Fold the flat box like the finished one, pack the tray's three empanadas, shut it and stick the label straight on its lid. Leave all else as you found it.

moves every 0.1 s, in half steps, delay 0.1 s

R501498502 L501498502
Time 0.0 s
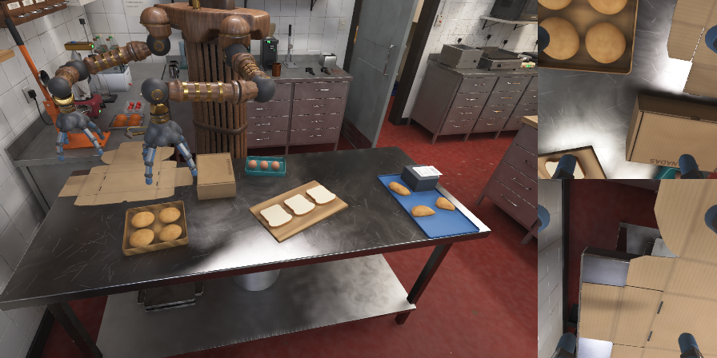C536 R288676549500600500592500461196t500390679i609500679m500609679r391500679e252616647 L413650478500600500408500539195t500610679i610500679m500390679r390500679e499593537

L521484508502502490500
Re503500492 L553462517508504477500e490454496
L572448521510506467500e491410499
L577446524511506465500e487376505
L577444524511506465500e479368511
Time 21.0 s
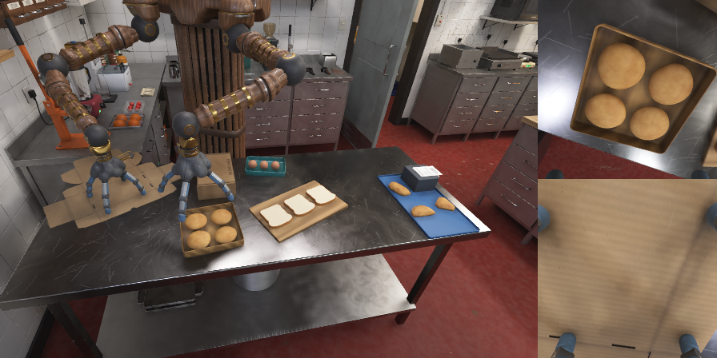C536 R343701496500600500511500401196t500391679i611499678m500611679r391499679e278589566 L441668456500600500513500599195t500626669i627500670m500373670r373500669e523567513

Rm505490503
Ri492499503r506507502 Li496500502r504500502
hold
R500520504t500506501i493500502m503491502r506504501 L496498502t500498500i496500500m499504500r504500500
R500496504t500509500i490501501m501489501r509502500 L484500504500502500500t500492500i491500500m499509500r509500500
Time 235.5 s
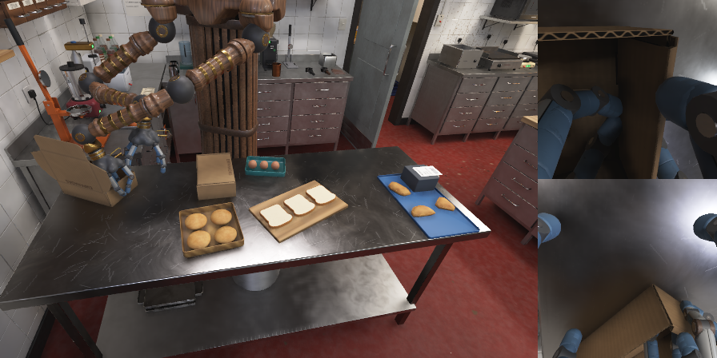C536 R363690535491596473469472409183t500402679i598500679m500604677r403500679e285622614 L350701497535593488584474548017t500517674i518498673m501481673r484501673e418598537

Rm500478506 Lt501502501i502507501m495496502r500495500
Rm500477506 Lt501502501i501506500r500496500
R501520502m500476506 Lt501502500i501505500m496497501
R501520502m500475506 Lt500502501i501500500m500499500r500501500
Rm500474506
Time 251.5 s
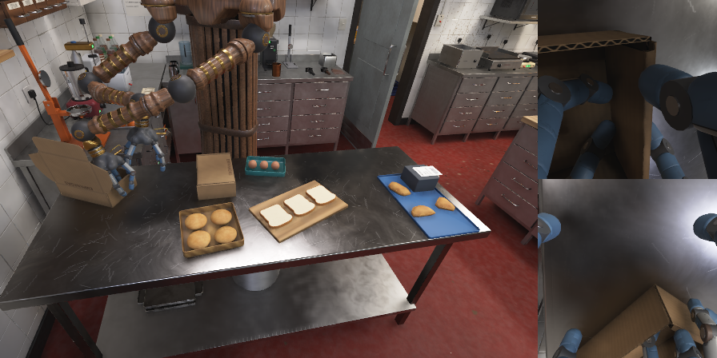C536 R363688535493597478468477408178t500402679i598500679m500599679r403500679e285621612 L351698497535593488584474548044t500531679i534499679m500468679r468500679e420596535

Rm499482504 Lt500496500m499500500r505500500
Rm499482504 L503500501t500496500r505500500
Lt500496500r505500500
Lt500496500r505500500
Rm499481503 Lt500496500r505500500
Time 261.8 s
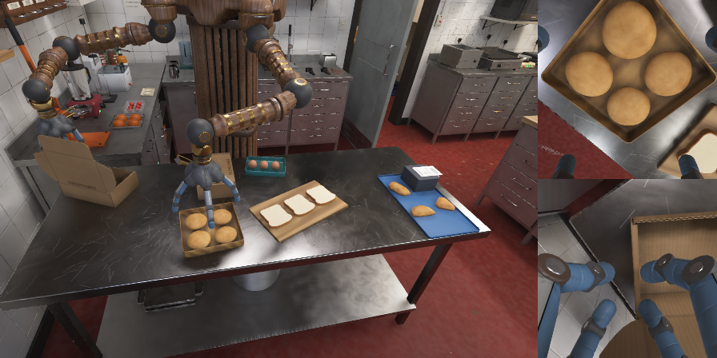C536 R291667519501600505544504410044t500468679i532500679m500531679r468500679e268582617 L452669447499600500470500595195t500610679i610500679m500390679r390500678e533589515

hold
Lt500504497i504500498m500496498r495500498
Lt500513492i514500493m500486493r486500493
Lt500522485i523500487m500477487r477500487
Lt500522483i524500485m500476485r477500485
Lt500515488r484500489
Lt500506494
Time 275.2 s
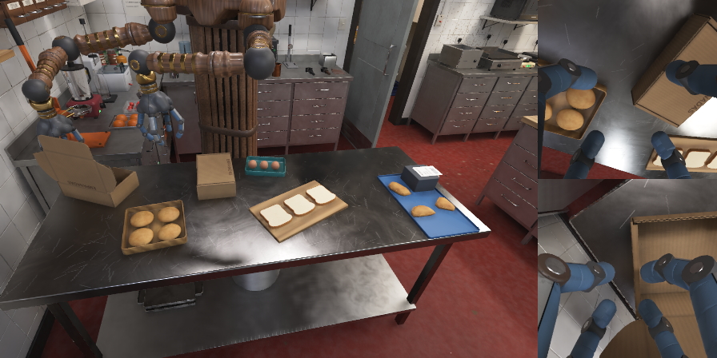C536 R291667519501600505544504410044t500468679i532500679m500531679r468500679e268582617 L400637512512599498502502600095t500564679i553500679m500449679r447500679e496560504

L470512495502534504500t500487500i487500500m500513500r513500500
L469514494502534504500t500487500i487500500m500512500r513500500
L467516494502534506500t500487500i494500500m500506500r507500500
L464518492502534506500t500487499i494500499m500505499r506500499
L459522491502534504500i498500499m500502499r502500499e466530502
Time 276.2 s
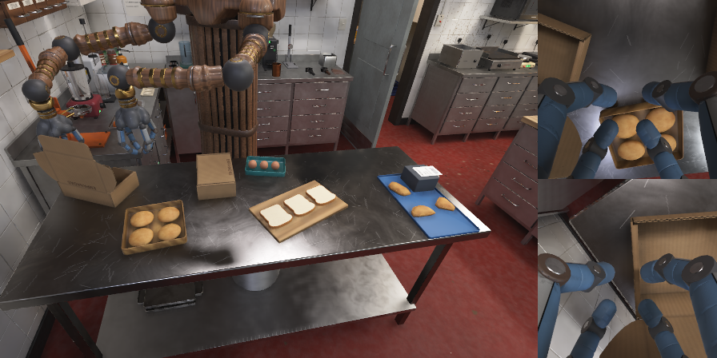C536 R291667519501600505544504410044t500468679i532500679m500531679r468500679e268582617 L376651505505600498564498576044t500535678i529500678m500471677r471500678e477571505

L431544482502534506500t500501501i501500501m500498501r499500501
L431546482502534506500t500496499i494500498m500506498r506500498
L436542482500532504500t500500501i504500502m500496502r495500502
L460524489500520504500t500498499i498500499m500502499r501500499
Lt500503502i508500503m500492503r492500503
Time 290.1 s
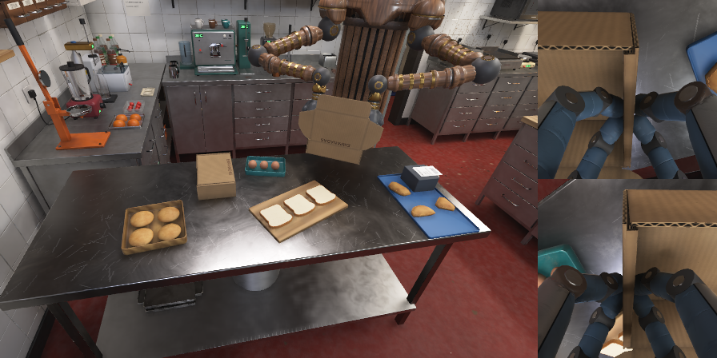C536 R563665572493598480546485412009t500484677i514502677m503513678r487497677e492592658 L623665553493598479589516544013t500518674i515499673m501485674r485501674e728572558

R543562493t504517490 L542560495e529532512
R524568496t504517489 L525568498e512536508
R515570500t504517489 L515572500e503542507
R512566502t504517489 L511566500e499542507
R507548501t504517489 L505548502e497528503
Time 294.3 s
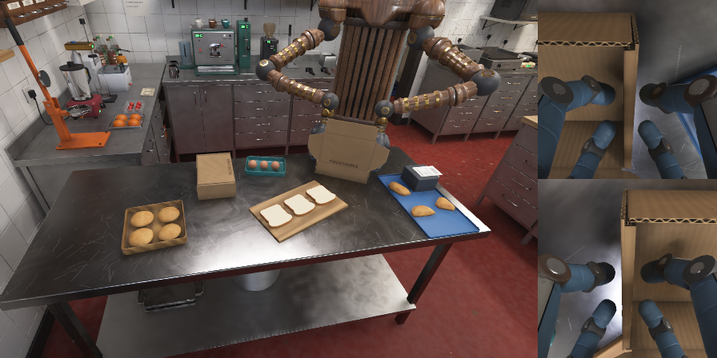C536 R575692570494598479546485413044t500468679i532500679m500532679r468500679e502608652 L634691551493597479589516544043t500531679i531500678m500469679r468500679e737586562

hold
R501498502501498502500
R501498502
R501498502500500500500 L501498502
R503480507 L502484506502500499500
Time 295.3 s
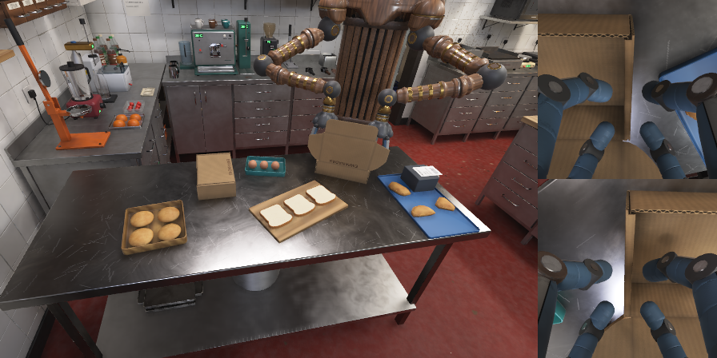C536 R576676574494598479548485414050t500465679i535500679m500535678r465500679e499602652 L636677554493598479589515544049t500535679i535500679m500466679r466500679e740579562

R478464514503468501500t500493500i507500500m500507500r493500500 L532458497506500498500t500506500i506500500m500494500r494500500
R476478510501464502500t500499500i502500500m500501500r499500500 L534472494506500498500t500502500i501500500m500499500r499500500
R476486510501464502500t500494500i506500500m500506500r494500500 L534480494t500505500i506500500m500494500r494500500
R476488510503464501500t500499500i501500500m500501500r499500500 L533480495504500498500t500501500i501500500m500499500r499500500
R473488509503464501500t500493500i507500500m500507500r493500500 L534480494506500498500t500505500i506500500m500494500r494500500
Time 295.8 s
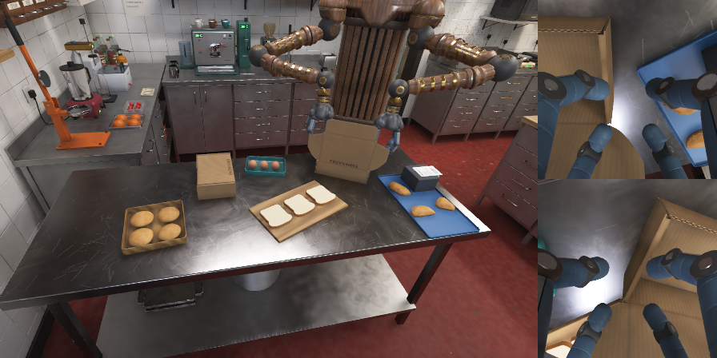C536 R570669577498598479573487433063t500459679i541500679m500541678r459500679e492591658 L645667553495598483589512545061t500541679i540500679m500460679r460500679e748571564

R474488511501464502500t500499500i501500500m500501500r498500500 L534480494t500502500i501500500m500499500r499500500
R476486510501466502500t500494500i506500500m500506500r493500500e484470520 L533482495504500498500t500505500i506500500m500494500r494500500e525480509
R476486510501466502500t500499500i501500500m500501500r499500500e486466517 L534480494504500498500t500501500i501500500m500499500r499500500e524478511
R475488508503464501500t500493500i507500500m500507500r494500500 L534480494504502498500t500505500i506500500m500494500r494500500e523482512
R475488508503464501500t500499500i502500500m500501500r499500500 L533480495506500498500t500501500i501500500m500499500r499500500e524484511
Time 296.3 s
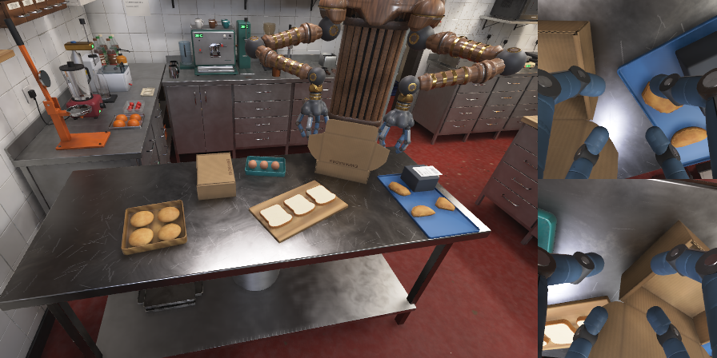C536 R563665579504598481592489462073t500454679i546500679m500546679r454500679e487582665 L654662551496599487589509545070t500545679i545500679m500456679r456500679e757565568

R476486510501466502500t500494500i506500500m500506500r494500500 L533480495t500505500i506500500m500494500r494500500e523486512
R476486510501466502500t500499500i501500500m500501500r498500500 L534480494504500498500t500501500i501500500m500499500r499500500
R476486510501464502500t500494500i506500500m500506500r494500500 L533480495504500500500t500505500i506500500m500494500r494500500
R476488510501464502500t500499500i501500500m500501500r499500500 L533482495506500498500t500501500i501500500m500499500r499500500
R476486510501466502500t500495500i506500500m500506500r494500500 L534480494t500505500i506500500m500494500r494500500
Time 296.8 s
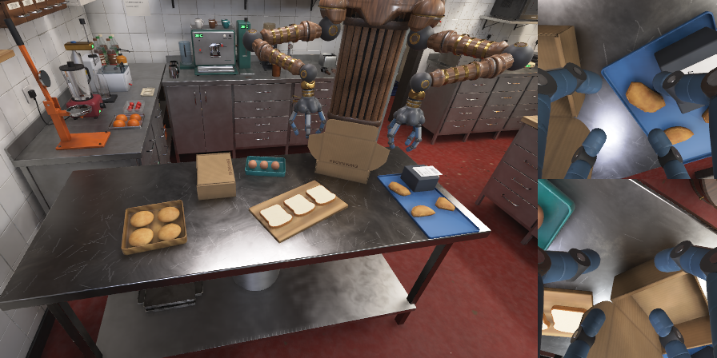C536 R556662581508598484600491496085t500447679i552500679m500552679r448500679e484575670 L663657549497600491589507545081t500550679i550500679m500450679r450500679e765561573

R475486508503466501500t500499500i501500500m500502500r499500500 L534480492504500498500t500500499i501500500m500499500r500500499
R475486508503464501500t500495500i506500500m500506500r494500500 L533480495504500500500t500505500i505500500m500494500r494500500e520482516
R476488510501464502500t500499500i501500500m500501500r499500500e497482508 L534480494504500498500t500501500i500500499m500499500r499500500
R476488510501466502500t500495500i506500500m500506500r494500500e498478505 L534480494504500498500t500506500i506500500m500494500r494500500
R476486510501466502500t500499500i501500500m500501500r499500500 L534480494504500498500t500501500i501500500m500499500r499500500
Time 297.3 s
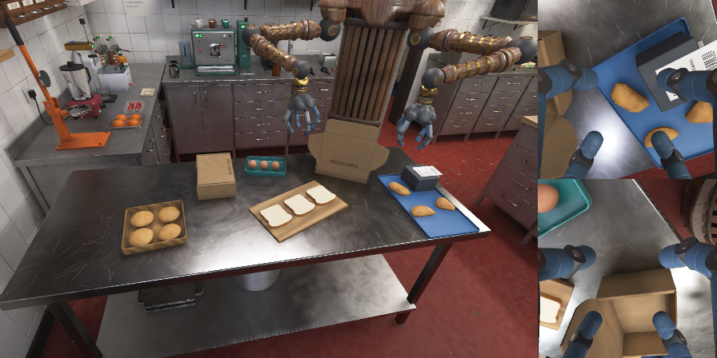C536 R549658584512599489595492530094t500443679i557500679m500557679r443500679e482570675 L673651547498600495589504545089t500554679i554500679m500445679r446500679e771556578

R476488510501464502500t500495500i506500500m500506500r494500500 L533482495506500498500t500506500i506500500m500494500r494500500
R475486508501464502500t500499500i501500500m500501500r499500500 L533480495506500498500t500501500i501500500m500499500r499500500
R476486510501466502500t500494500i506500500m500506500r494500500 L533480495504500498500t500506500i506500500m500494500r494500500
R476486510501466502500t500496500m500504500r496500500 L533480495504500498500t500510500i510500500m500490500r490500500
R483490507501476502500 L524486496t500515500i516500500m500485500r484500500
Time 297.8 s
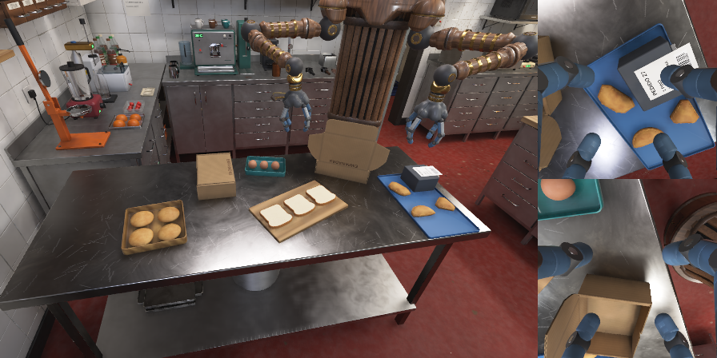C536 R542655586513599494579493560105t500437679i562500679m500562679r438500679e481566678 L682646545500600500589501545101t500561679i560500679m500440679r440500679e777552582

L511494500t500517500i518500500m500482500r482500500
R501500502500498500500
hold
hold
L481524491500488500500t500499500i499500500m500500499r501500500
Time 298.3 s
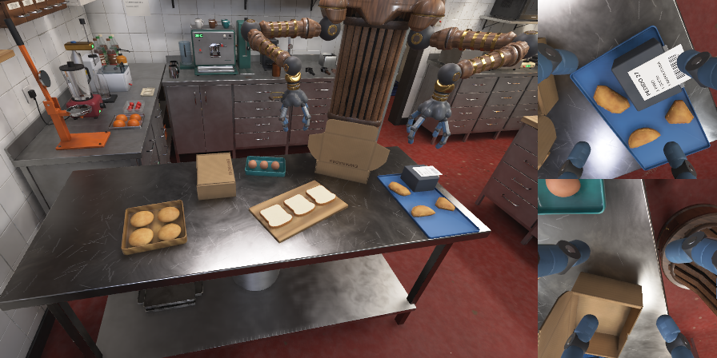C536 R541655586513599495574493567109t500436679i565500679m500564679r436500679e481565679 L684645545500600500589500545139t500579679i579500679m500421679r421500679e778552584

L463548479500474500500t500493500i493500500m500506500r507500500
L457556475500470500500t500488500i488500500m500511500r511500500
L459556474499470498500t500489500i488500500m500512500r511500500e450534460
L459556476497470499500t500490500i488500500m500512500r512500500
L458554479498470501500t500489500i488500500m500512500r512500500
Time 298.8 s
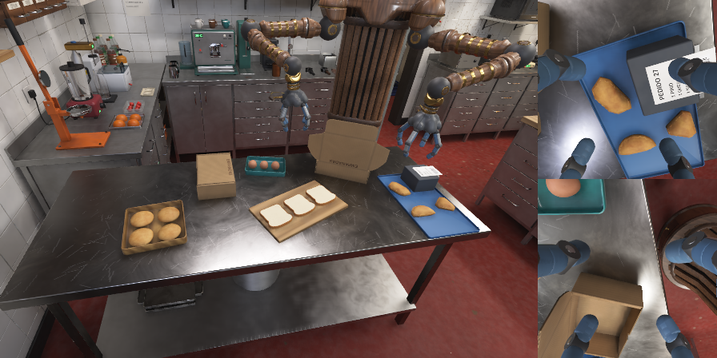C536 R541655586513599495574493566109t500436679i565500679m500564679r436500679e481565679 L674659538501600501576499565117t500568679i568500679m500431679r431500679e769560576

L458554479498470501500t500488500i488500500m500512500r512500500
L459554476498470501500t500488500i488500500m500512500r512500500
L459554476498470501500t500489500i489500500m500512500r512500500e450540474
Re501496493 L462550477498474501500t500493498i490500497m500511497r511500497
L477528488498484501500t500498500i498500500m500502500r502500500
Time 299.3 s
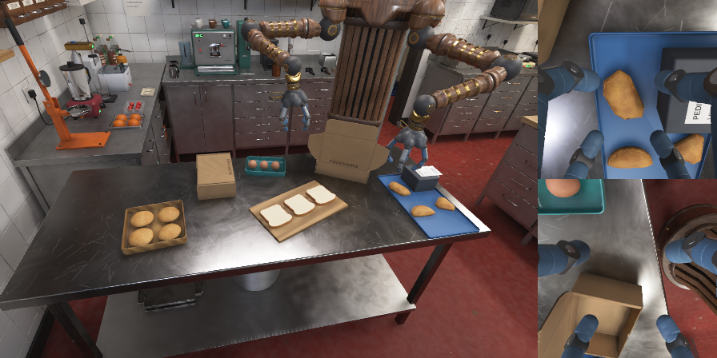C536 R541655587513599495574493566109t500436679i565500679m500564679r436500679e480565679 L663675531501600501553499584082t500550679i551500679m500449679r449500679e756572568

L495506498t500498500i498500500m500502500r503500500
L503498503t500489497i486500496m500514496r515500496
Lt500499500i499500500m500501500r501500500
Lm500498501
Li507500503
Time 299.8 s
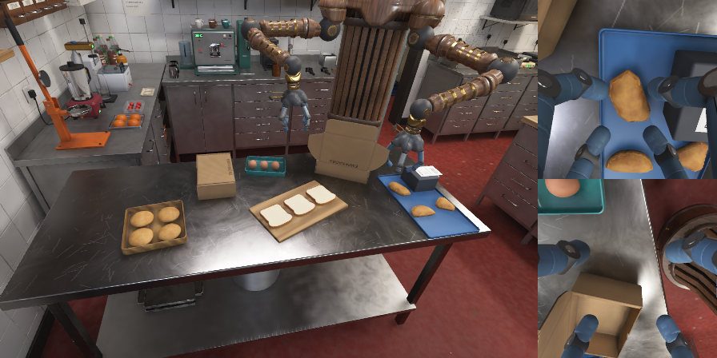C536 R541655587513599495574493566109t500436679i565500679m500564679r436500679e480564679 L661677530500600500550500587067t500544678i542500677m500457677r458500677e753574567

L502506499493500499500t500499500i499500500m500501500r501500500
R501498502 L504514498479500496500t500494499i492500498m500508498r509500498
L506520498469502494500t500499500i499500500m499500500r499500500
L506520498466502493500t500494498i491500497m500509497r509500497
L503526497467502494500t500500501i501500502m500499502r499500502
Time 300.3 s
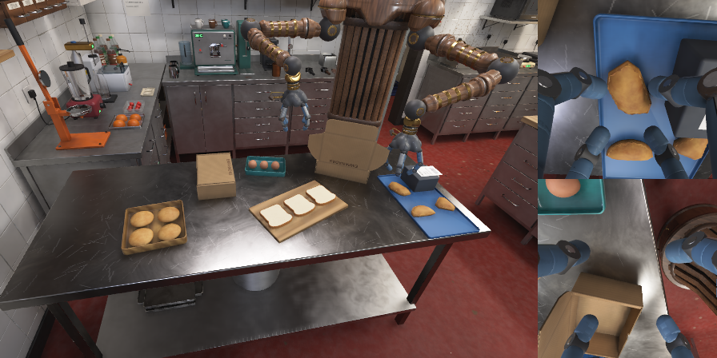C536 R541655587513599495574493566109t500436679i565500679m500564679r436500679e480564679 L661681528504599484550512586067t500544678i542500678m500457678r457500677e753574567

L503536497469502494500t500497499i496500499m500504499r504500499
L504544498479502496500t500490497i486500496m500514496r514500496e481528495
L503552501490500498500t500499500i498500500m500502500r502500500e481534497
L501550502t500495499i493500498m500508498r508500498e487534499
L501538502498500501500t500506503i510500504m500491504r490500504e489528500
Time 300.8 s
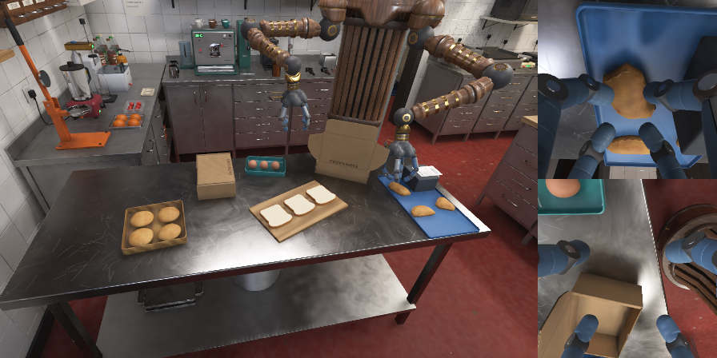C536 R541655586513599495574493566109t500436679i565500679m500564679r436500679e481564679 L662693527508593465552526581052t500537677i533500676m500466676r466500676e750580566

L507522497503498497500
L513506486509494492500t500505502
L517498478514490487500
L518498475515488485500i502500500
L518498475515488485500i502500500m500499500
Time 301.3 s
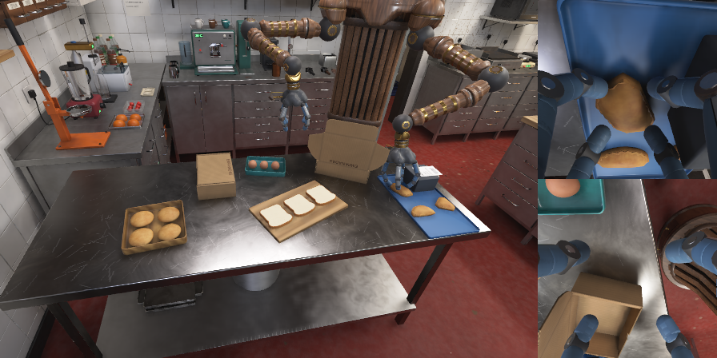C536 R541654587513599495574493566109t500436679i565500679m500564679r436500679e480564679 L665697523516595473549516586064t500542679i541500679m500459679r458500679e746583565

L518496475515488485500
L519496474515488485500
L519498474514490483500e447496483
L513484484511490489500t500501500i502500501m500499500r499500500
L505460496506492498500
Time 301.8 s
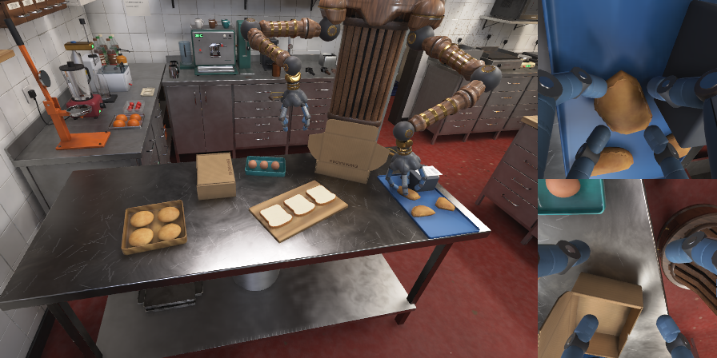C536 R541655587513599495574493566109t500436679i565500679m500564679r436500679e480564679 L670696516532594489540497591065t500542679i543500679m500458679r458500679e735581561

L504456500501490506500t500504500i504500500m500496500r496500500
L507474497500480515500
L509490492500474520500t500504500i503500500m500496500r495500500
L509494492500474522500t500505500i504500500m500495500r495500500e534512514
L509494492501474523500i504500500r495500500
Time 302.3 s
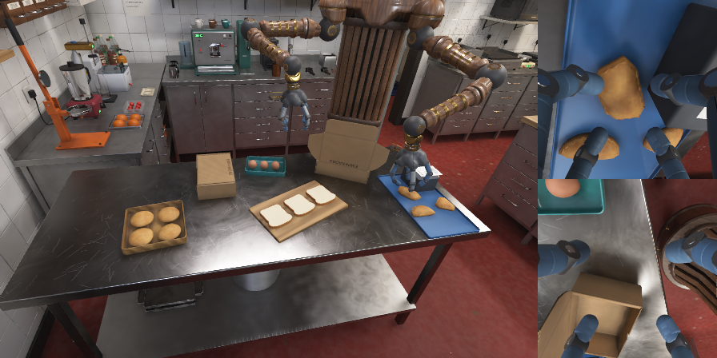C536 R541654587513599495574493566109t500436679i565500679m500564679r436500679e480564679 L671689515522597496524499597074t500547679i547500679m500454679r453500679e741580562

L508496492501474523500t500506500i506500500m500494500r494500500
L508496492500474522500t500503500i504500500r496500500
L509494492500474522500t500506500i506500500m500493500r494500500
L507494495501480517500i505500500
hold
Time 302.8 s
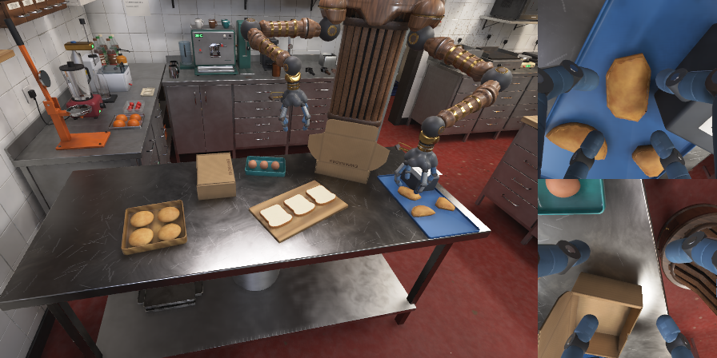C536 R541655587513599495574493566109t500436679i565500679m500564679r436500679e480564679 L672688513502600500499500600090t500555679i554500679m500445679r446500679e753585568

L501498502
hold
hold
L503526503500506500500
L505552502500510500500r499500500e485528500
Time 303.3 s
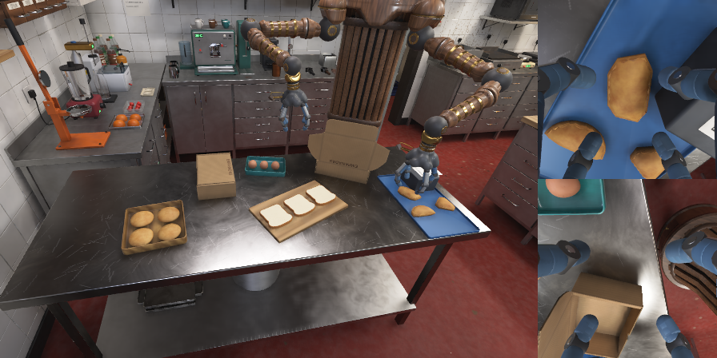C536 R541655586513599495574493566109t500436679i565500679m500564679r436500679e480564679 L672688512500600500498500600094t500557679i557500679m500443679r444500679e754586570

L503552503499508503500e484526498
L503538501498504501500
L502528504500502500500
L501520502
L501510502
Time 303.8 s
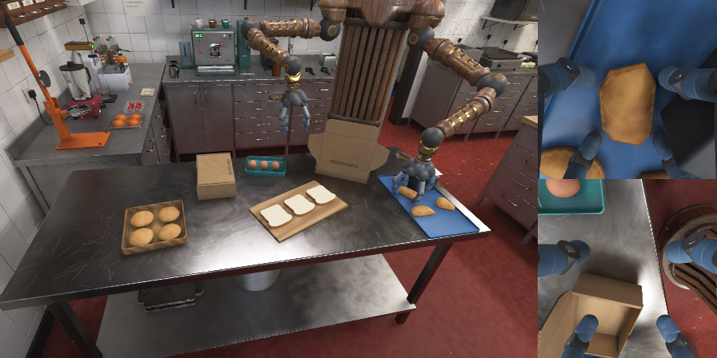C536 R541655586513599495574493566109t500436679i565500679m500564679r436500679e480564679 L673700513500600500504500600094t500557679i557500679m500443679r443500679e752592570

Lm500499500
hold
Li501500500m500499500
Lt500497500i497500500m500503500r503500500
Lt500495500i495500500m500505500r505500500
Lt500495500
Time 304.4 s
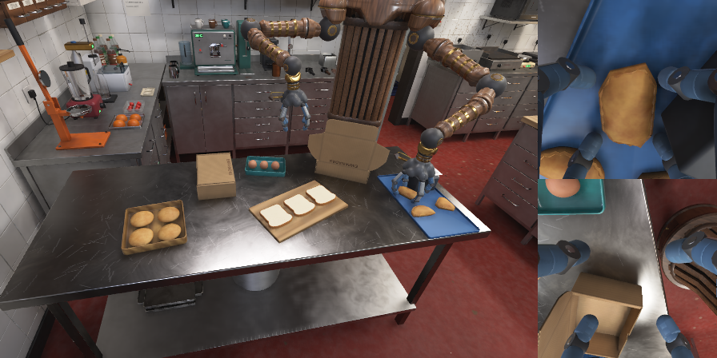C536 R541655587513599495574493566109t500436679i565500679m500564679r436500679e481564679 L673700512500600500504500600092t500555679i557500679m500444679r443500679e752592570

Lt500495500m500505500
Lt500494500i495500500m500505500r506500500
Lt500494500i495500500m500505500
Lt500498500m500505500r501500500
Lt500500499i494500500m500500499
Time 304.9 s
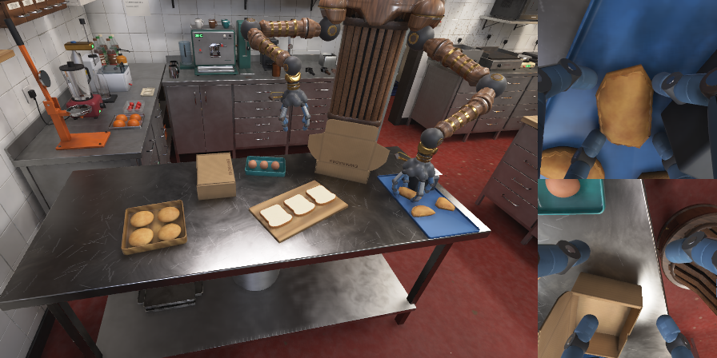C536 R541655587513599495574493566109t500436679i565500679m500564679r436500679e481564679 L673700512500600500504500600078t500548679i555500679m500450679r443500679e752592570

Lm500499500
Lt500501500i494500500
Li494500499
Li493500499r501500499
hold
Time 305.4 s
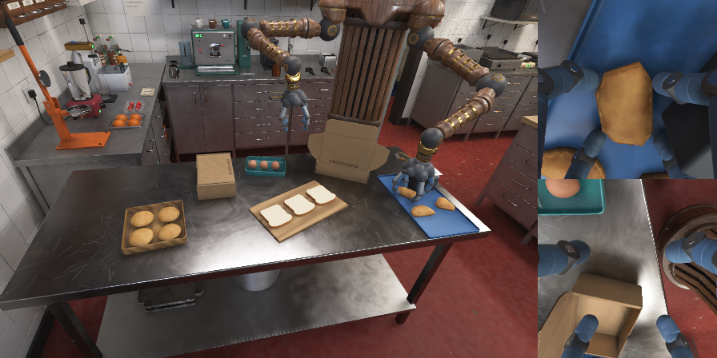C536 R541655587513599495574493566109t500436679i565500679m500564679r436500679e481564679 L673700512500600500504500600079t500549679i552500679m500450679r442500679e752592570

Li494500500r501500500
hold
Li494500500
Lt500498499i497500499m501503499r502500500
Lt500494499i492500498m500508498r507500499
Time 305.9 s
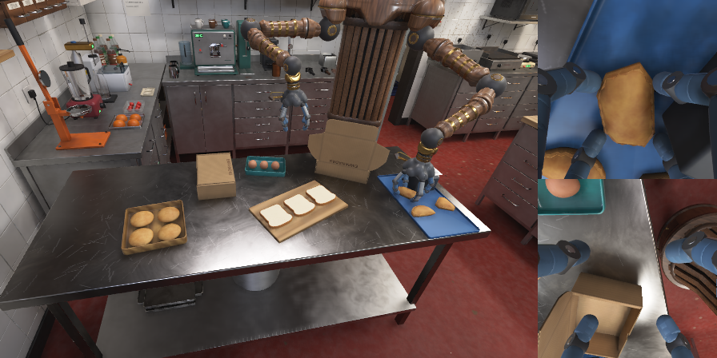C536 R541655587513599495574493566109t500436679i565500679m500564679r436500679e481564679 L672700512499600500504500600080t500549679i550500680m500450679r442500679e752592570

Lt500491498i487500496m500512497r512500498
Lt500492498i486500496m500511497r513500498
L503502501r508500498
L503492501
L503476501m501509497
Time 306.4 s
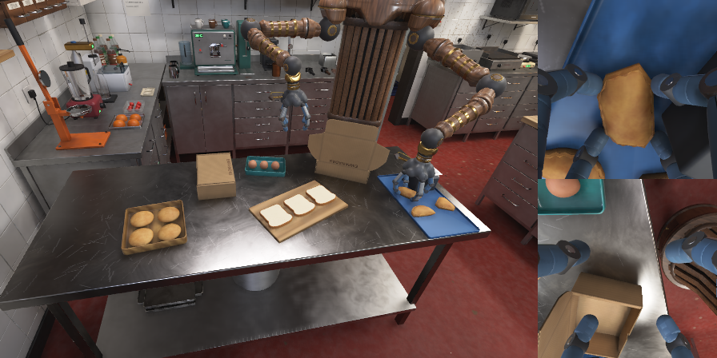C536 R541655587513599495574493566109t500436679i565500679m500564679r436500679e481564679 L673700513500600500504500600072t500546679i547499678m499454678r447500678e752593570

L503448501i490501497m502509497
L502428504e508460494
L500416504e508452492
L501418502e506456493
L501450502
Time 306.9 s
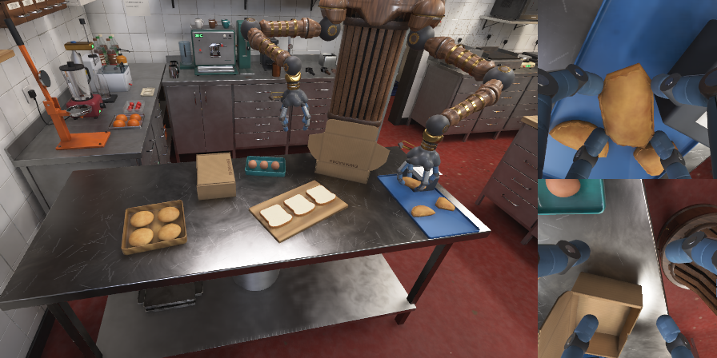C536 R541655587513599495574493566109t500436679i565500679m500564679r436500679e481564679 L673684512500600500504500600072t500546679i547500678m500455678r448500678e756584570

L501484502
hold
hold
L502480514500508500500
L502464530500518500500
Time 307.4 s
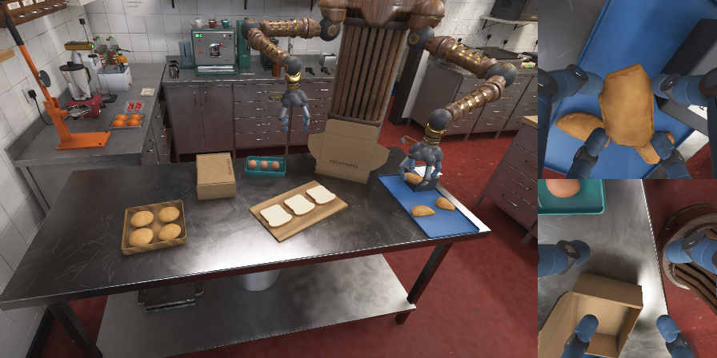C536 R541655586513599495574493566109t500436679i565500679m500564679r436500679e480564679 L673680513500600500504500600072t500546679i547500678m500455678r448500678e756581570

L501464543500528500500m503508498
L500474552500534500500e516480506
L501480554500534500500e516480506
L500482552500534500500e510484504
L496482552502536499500t500493497i490502497m498506498
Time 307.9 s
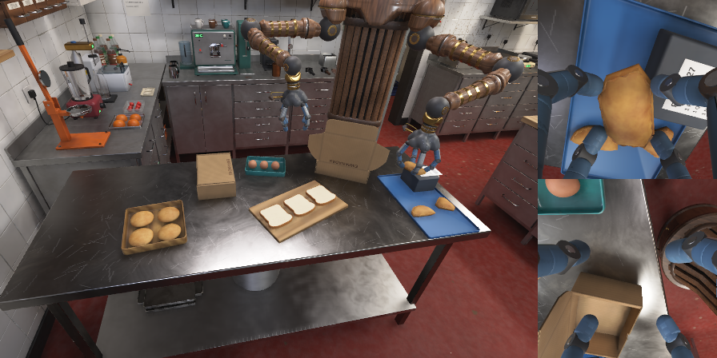C536 R541655587513599495574493566109t500436679i565500679m500564679r436500679e480564679 L673672525500600499533501594069t500545678i546499678m503457677r447500678e762575572

L491484550502536499500
L486488549503536501500
L482492549501536502500
L477494547500534500500t500494498i491504497m498506498e485494491
L471498545502534499500e478490485
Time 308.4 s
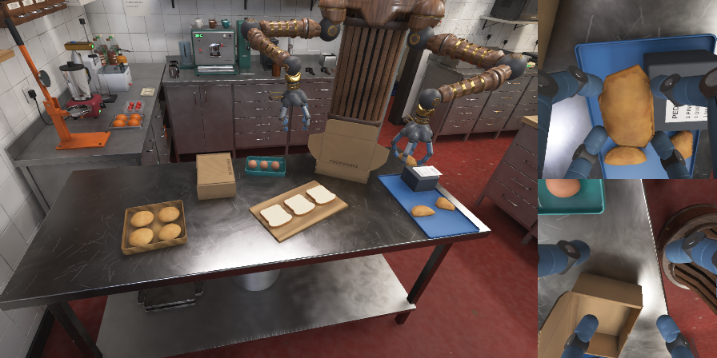C536 R541655587513599495574493566109t500436679i565500679m500564679r436500679e480564679 L669669539500600500564501577069t500545678i546499678m502457677r447500678e765572574

L462500544500536500500
L454500546501536502500
L438498548502532504500i491504497m497505498
L421502549503528507500e444514472
L410506543502522510500
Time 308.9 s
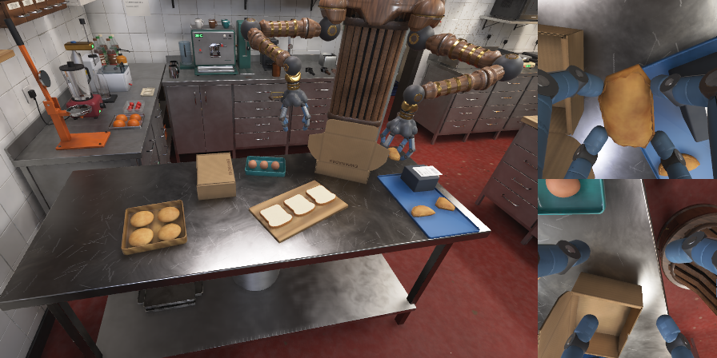C536 R541655586513599495574493566109t500436679i565500679m500564679r436500679e481564679 L655669551498600501585501552069t500545678i546499678m502457677r447500678e758572569

L404506535502514510500
L400506530505506511500e431536475
L401508527504500514500i492505497e432532479
L402508525504500514500e434534483
L402506525504500514500e431538486
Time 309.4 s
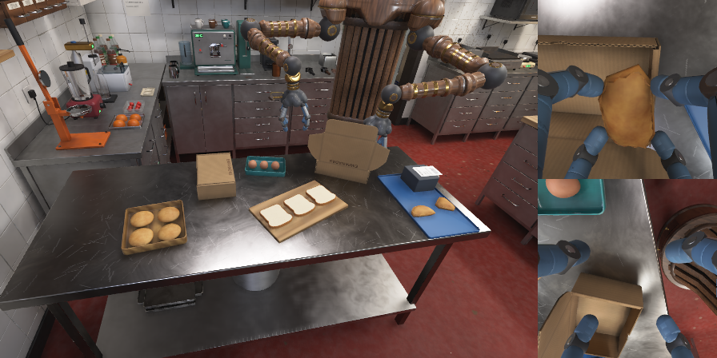C536 R541655586513599495574493566109t500436679i565500679m500564679r436500679e481564679 L627672560488599504589509545069t500545678i545499678m501457677r447500678e740579562

L399506523504500514500i492506498m496505499r508499498e430536489
L403512522504500514500e431536492
L413526520503498512500e436540497
L425542517502498510500e440546502
L446558510e453548507
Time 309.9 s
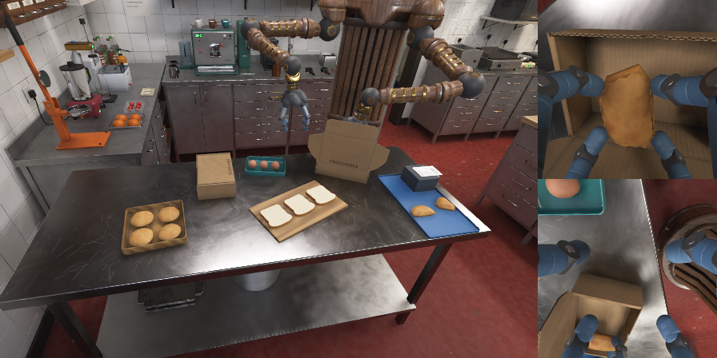C536 R541655587513599495574493566109t500436679i565500679m500564679r436500679e481564679 L600677566478597508588516545069t500545678i546500678m501457677r447500678e720588559

L467570503500500504500e463546509
L480570500
L487564499
L492548501
L495532504498500501500t500495499i494504498m497504499r506499499
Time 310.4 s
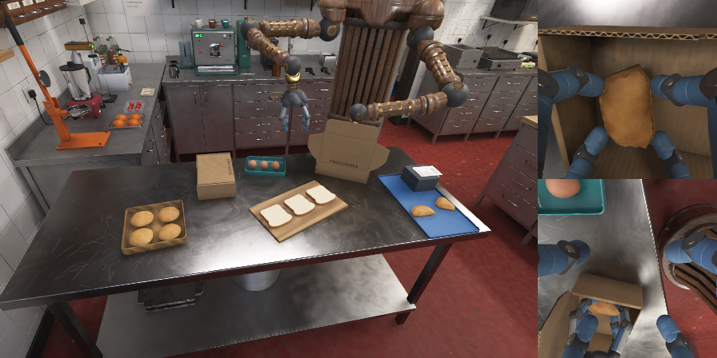C536 R541655587513599495574493566109t500436679i565500679m500564679r436500679e481564679 L591695566476597509587518545069t500545678i546500678m501457677r447500678e710600561

L499514503t500498500i498502500m499501500r502500500
Lt500501500i501500500m500499500r499500500
Li501500500m500498500r499500500
L504500500t500502500i502500500m500498500r498500500
Lt500505500i506500500m500493500r495500500
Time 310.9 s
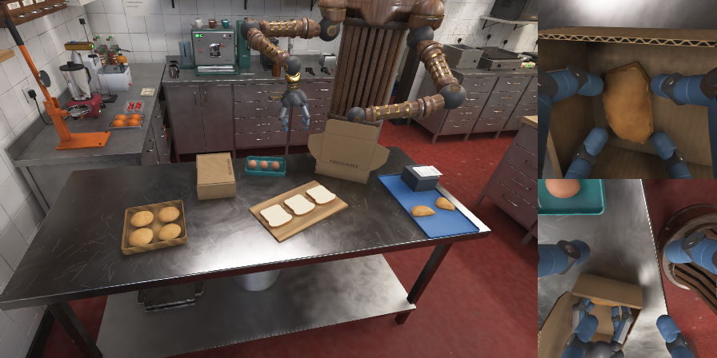C536 R541655587513599495574493566109t500436679i565500679m500564679r436500679e480564679 L590698567476597508587518545071t500546678i547499678m501455677r446501678e708603562

Lt500506500i507500500m499492500
Lm499494501r494499501
hold
Li502500500r495499501
Lr495500501
Li502500500r494500501
hold
Lr494500501
Li502500500
